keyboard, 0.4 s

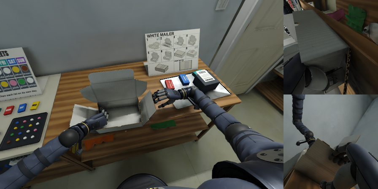R 87 553 392, -80 57 -20, -55 -82 -14, 54, tips 15 12 124, 21 81 125, 4 82 125, -13 82 122, -27 83 110. L -232 598 353, -21 46 86, -98 -13 -17, 2, tips 16 -36 125, 21 -52 126, 4 -54 124, -13 -48 121, -28 -51 109. Base. Head -14 50. Camera 635, 0 77 64, 100 0 0

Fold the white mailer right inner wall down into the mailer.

R> a2 r2 s2 e1 middle 1 0 0 L> x2 thumb 1 -2 0
